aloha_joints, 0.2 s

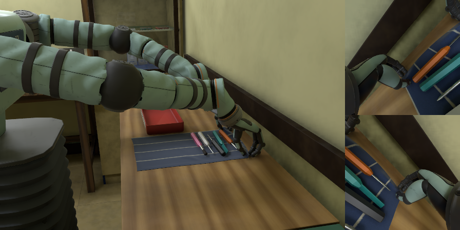R joints 81 27 -77 52 66 -59 73, 695 -93 811, 1 0 -100, 100 0 1, 9, tips 13 31 102, 18 52 104, 4 55 104. L joints 89 27 -96 52 76 -49 77, 695 92 813, 1 0 -100, -100 0 -1, 16, tips 12 -25 105, 18 -53 106, 3 -54 105. Torso joints 217. Base. Camera 389 -828 1191, 13 94 -32, 99 -15 -3
[1.556, 0.476, -1.675, 0.910, 1.335, -0.863, 1.338, 0.20, 0.012, -0.025, 0.105, 0.018, -0.053, 0.106, 0.003, -0.054, 0.105, 1.412, 0.463, -1.343, 0.907, 1.152, -1.021, 1.271, 0.12, 0.013, 0.031, 0.102, 0.018, 0.052, 0.104, 0.004, 0.055, 0.104, 0.217, 0.000, 0.000, 0.000]

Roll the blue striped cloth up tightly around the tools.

[1.554, 0.483, -1.681, 0.930, 1.315, -0.862, 1.363, 0.08, 0.013, -0.029, 0.105, 0.018, -0.047, 0.106, 0.003, -0.049, 0.105, 1.409, 0.470, -1.345, 0.925, 1.145, -1.027, 1.287, 0.03, 0.014, 0.036, 0.101, 0.018, 0.049, 0.104, 0.004, 0.053, 0.104, 0.217, 0.000, 0.000, 0.000]
